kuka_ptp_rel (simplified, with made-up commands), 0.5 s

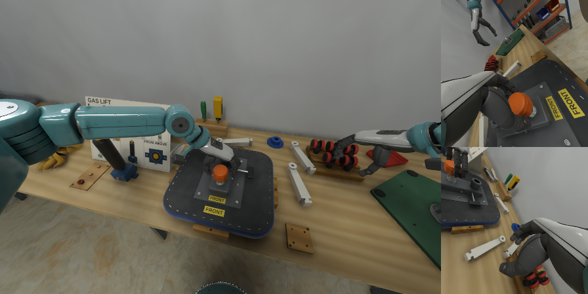R joints 103 91 -89 121 88 -58 8, 439 -375 1012, 0 0 -100, 92 39 0, 54, tips 15 12 124, 24 81 126, 7 82 125. L joints 101 28 -101 99 103 -45 -21, 460 2 940, 1 1 -100, -6 100 1, 63, tips 15 -8 125, 24 -85 126, 7 -86 126. Torso joints 281. Base. Camera 161 1 1340, 72 1 -69, 1 -100 0

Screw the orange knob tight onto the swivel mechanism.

R: PTP_REL {A1 0.11, A2 0.04, A3 0.12, A4 0.03, A5 0.11, A6 -0.15, A7 -0.02}
R: GRIP(54.3)
L: PTP_REL {A1 6.93, A2 -1.85, A3 -7.34, A4 14.01, A5 -40.40, A6 -5.22, A7 73.42}
L: GRIP(62.2)
L: SET_middle({middle_x 0.0, middle_y 1.2, middle_z 0.0})
SET_torso({t1 -0.9})
